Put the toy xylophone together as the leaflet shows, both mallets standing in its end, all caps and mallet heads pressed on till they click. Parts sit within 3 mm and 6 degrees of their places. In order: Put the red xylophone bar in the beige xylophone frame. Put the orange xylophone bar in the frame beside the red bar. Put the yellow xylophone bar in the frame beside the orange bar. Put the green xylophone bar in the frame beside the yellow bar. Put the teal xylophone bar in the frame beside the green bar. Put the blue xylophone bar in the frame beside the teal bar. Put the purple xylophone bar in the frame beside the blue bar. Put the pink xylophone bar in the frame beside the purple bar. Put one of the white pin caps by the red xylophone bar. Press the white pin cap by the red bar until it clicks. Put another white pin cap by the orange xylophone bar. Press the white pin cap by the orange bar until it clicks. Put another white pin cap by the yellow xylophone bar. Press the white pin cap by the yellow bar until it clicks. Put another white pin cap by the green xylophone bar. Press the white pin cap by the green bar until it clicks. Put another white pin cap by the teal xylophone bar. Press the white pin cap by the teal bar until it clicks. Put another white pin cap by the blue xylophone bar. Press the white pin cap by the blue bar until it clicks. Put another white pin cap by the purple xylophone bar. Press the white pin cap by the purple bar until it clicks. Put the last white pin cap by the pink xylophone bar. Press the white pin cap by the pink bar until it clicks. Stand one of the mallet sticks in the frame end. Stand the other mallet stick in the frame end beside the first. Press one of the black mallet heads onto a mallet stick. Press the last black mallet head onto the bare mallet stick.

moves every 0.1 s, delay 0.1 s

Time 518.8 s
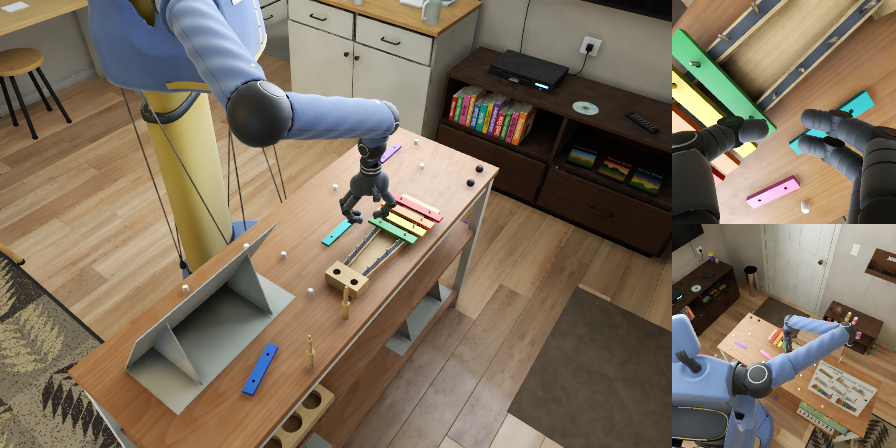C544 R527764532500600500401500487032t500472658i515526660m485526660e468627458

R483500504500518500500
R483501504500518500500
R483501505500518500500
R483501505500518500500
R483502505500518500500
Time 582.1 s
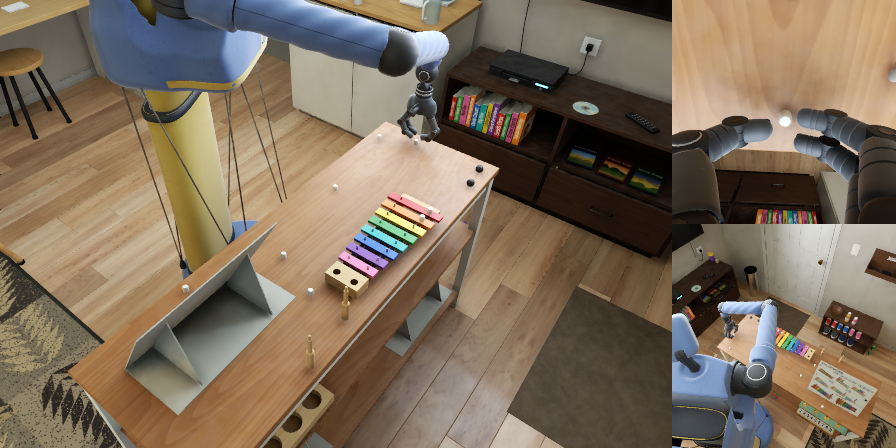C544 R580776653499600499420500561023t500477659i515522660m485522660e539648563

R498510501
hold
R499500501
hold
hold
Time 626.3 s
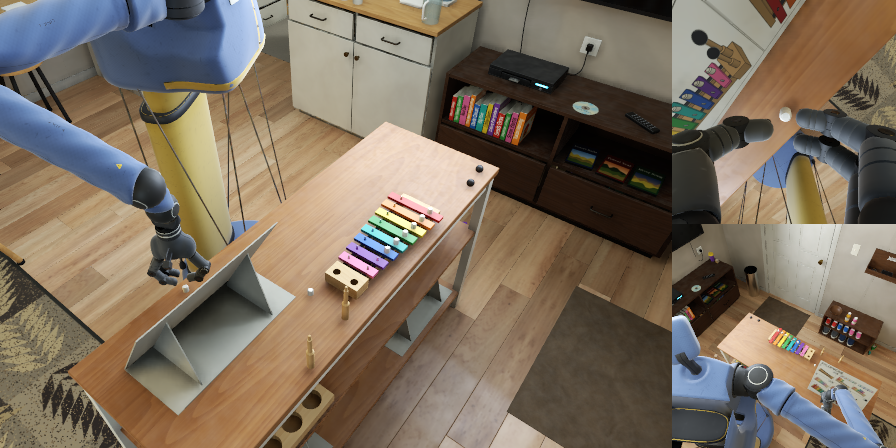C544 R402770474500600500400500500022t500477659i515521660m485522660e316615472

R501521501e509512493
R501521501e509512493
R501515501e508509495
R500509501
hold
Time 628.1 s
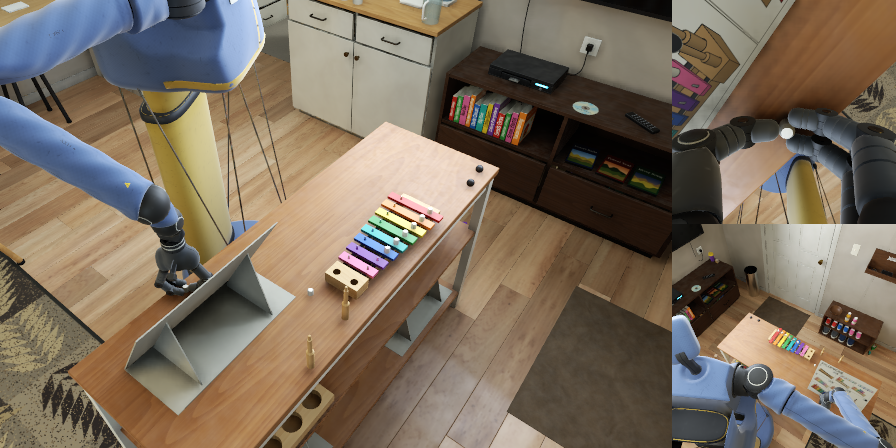C544 R402781475500600500400500500007t500484659i515513660m485513661e322620468

Rt500500499i500499499m500499499
Rt500502498i500498498m500499498
R500497501i500498499
R500494501m500499499
R502484502i500498500
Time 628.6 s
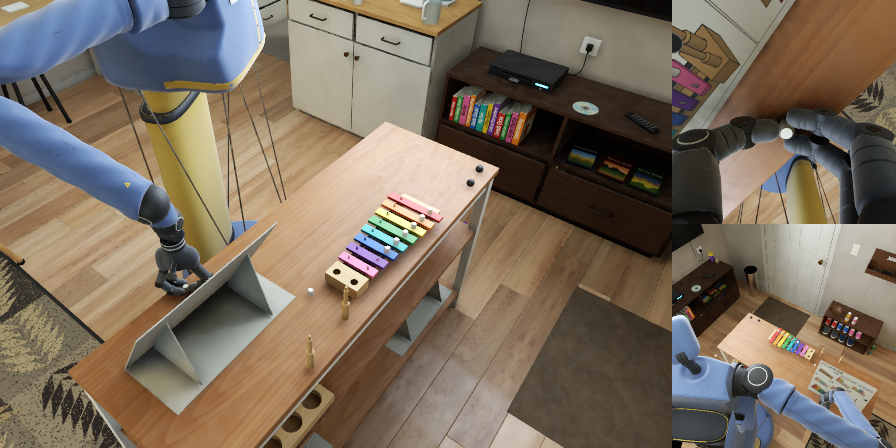C544 R402781475500600500400500500005t500484658i515512660m485511660e322620468

R505471505500501500500e492492507
R514464512500504500500e495493504
R525464521500506500500e507497496
R536472528500506501500e525503482
R542484533500506501500e539508472
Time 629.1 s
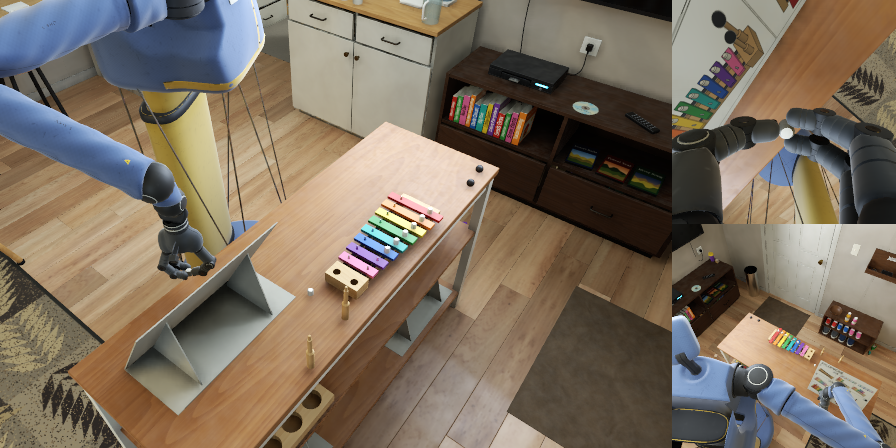C544 R408766480501600500400501505005t500484658i515512660m485511660e320616470

R546492535500507500500e551508467
R545496536500507500500e560508466
R544496535500506500500e566506467
R543496533500506500500e569505470
R542497531500506500500e572505475
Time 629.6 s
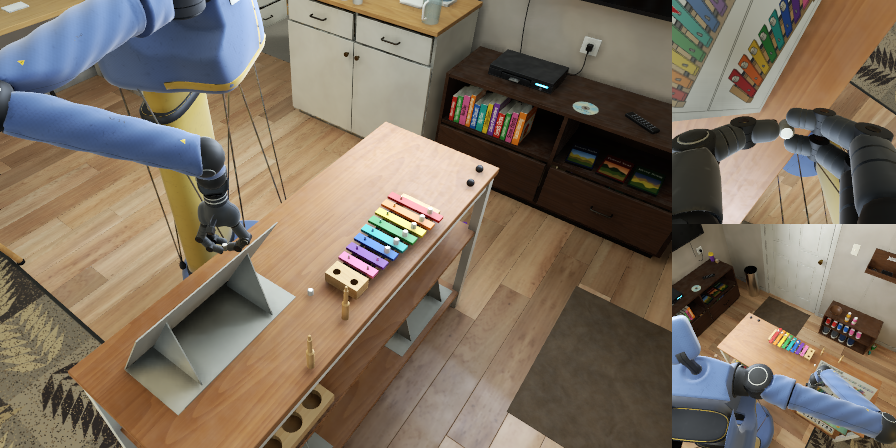C544 R431762498501600499402501517005t500484658i515511660m485511660e349620453

R544497528500506500500
R545496524501506500500
R549496520501506500500
R552497517500506500500e567506494
R553496512500507500500e558507498
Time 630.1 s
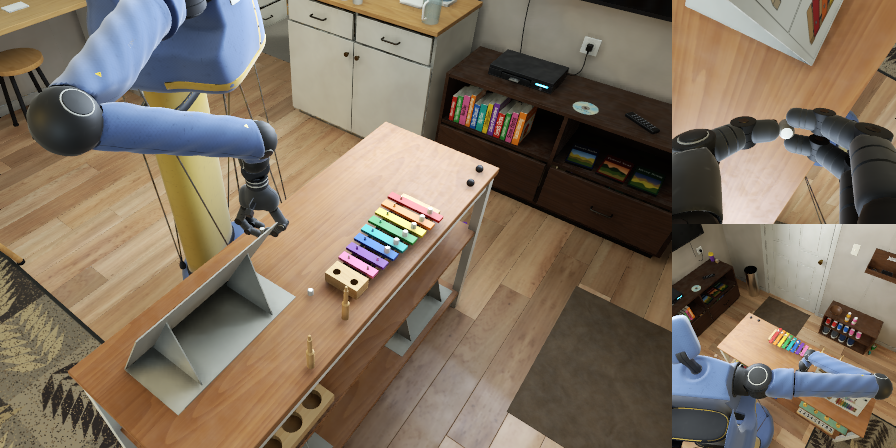C544 R456760512500600500404500529005t500484658i515511660m485511660e392622442

R557496507500507499500e555504501
R557496500500506499500
R555496494500507500500
R553496489500507500500
R552496485500506499500
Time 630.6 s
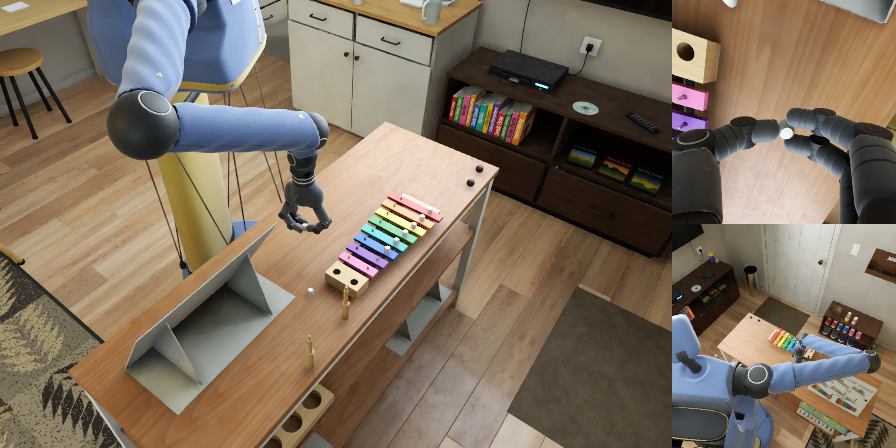C544 R486759514500600500409500541005t500484658i515511660m485511660e422624443

R550496482500506499500e527495505
R550496481499507499500
R552496480499507499500
R551499480500507499500
R549504480499507499500
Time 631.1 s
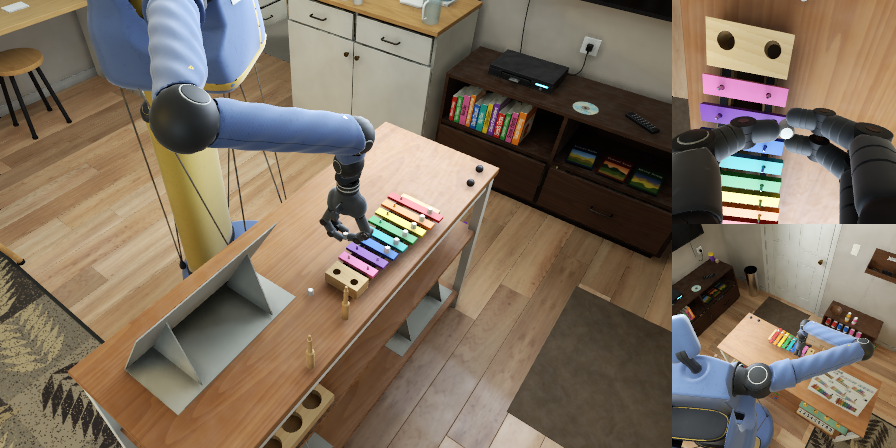C544 R515758504500600500414500552005t500484658i515511660m485511660e439622446

R544509483499506499500e532503510
R530515489499504500500
R516516494499502499500
R504510498t500502500i500498499
hold
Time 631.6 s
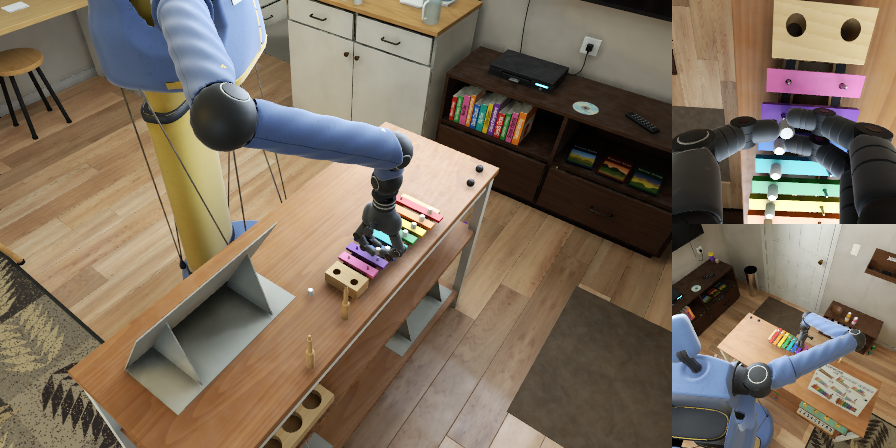C544 R535765496499600500420499560005t500484658i515511660m485511660e453625451

hold
hold
R500499501500501500500
R500499501
R499499501
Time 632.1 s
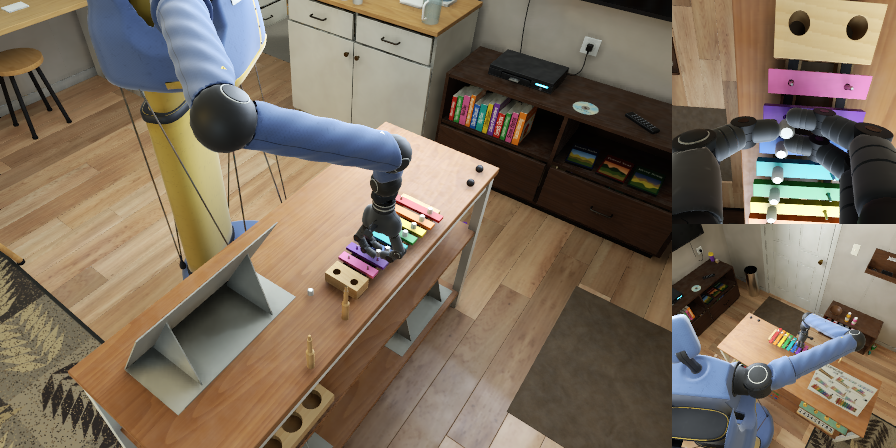C544 R535766496500600500420500560004t500484659i515511660m485511660e453625451

R499500501
R499502500
R499504501
R499505501
R499505501
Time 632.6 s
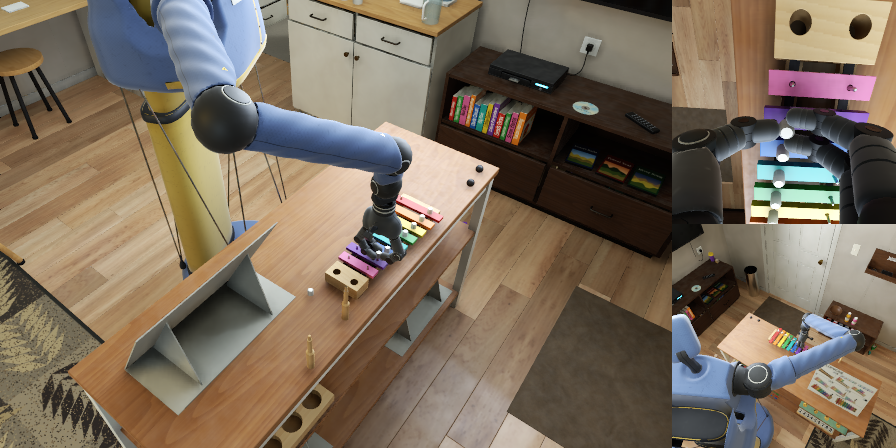C544 R535767495500600500420500560004t500484659i515511660m485511660e453626451

R499504501
R499504501
R499502501
hold
hold
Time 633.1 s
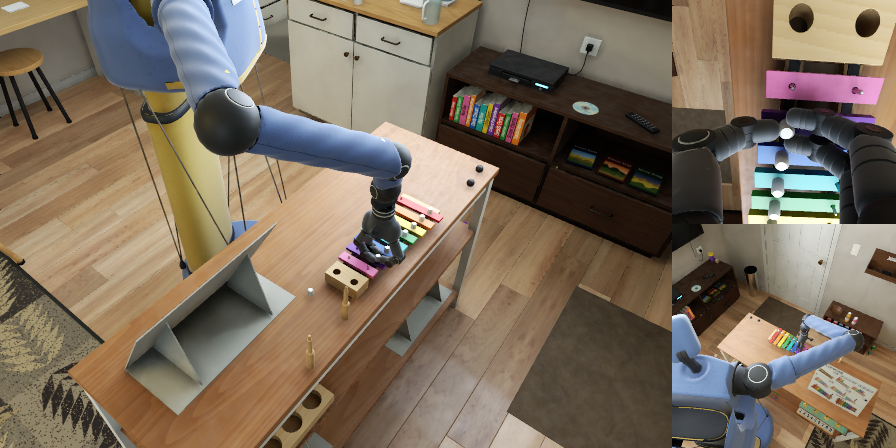C544 R535770495500600500420500560004t500484659i515511660m485511660e454627451

R500499501
hold
R499499502
R498499502
hold
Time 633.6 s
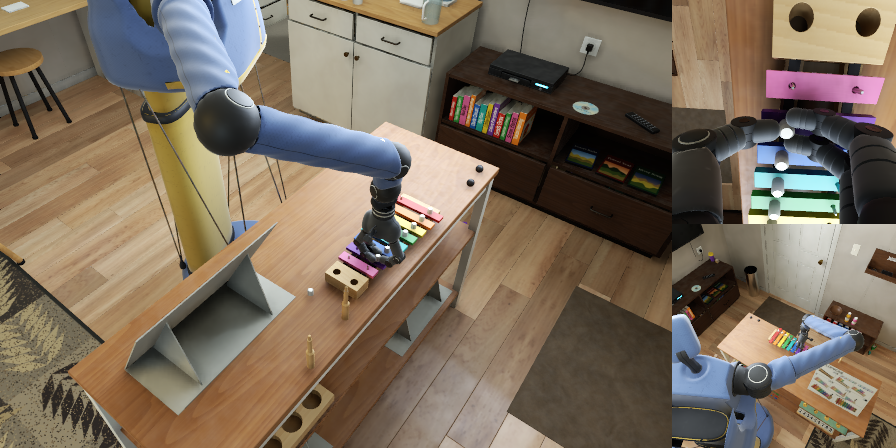C544 R535770496500600500420500560004t500485659i515511660m485511660e454627451

hold
R499498501t500501499m500499500
R499497501t500501500i500499500m500499500
Rt500499500i500501500m500501500
Rt500498500i500503500m500503500
Rt500496500i500504500m500504500
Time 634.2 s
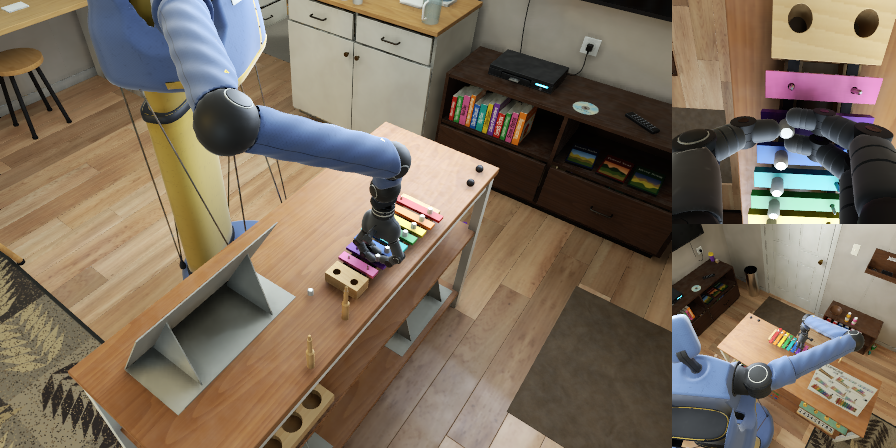C544 R535770495500600500420500560005t500484659i515512660m485511660e454627451

R499496501t500495500i500506500m500506500
R499492501t500494500i500508500m500508500
R499488502
R497487504t500498500
R493488507
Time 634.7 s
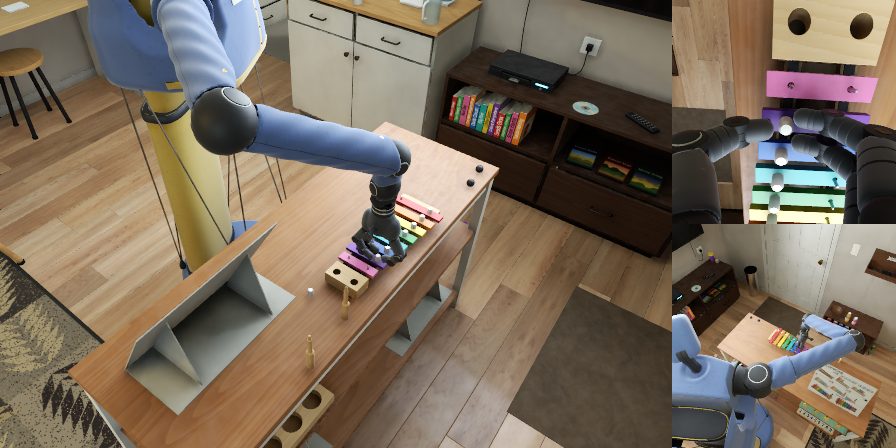C544 R535767495500600500420500560021t500477659i515520660m485520660e453626451

R488493510
R485499512
R490505508
R496508504
R499509502e505503502
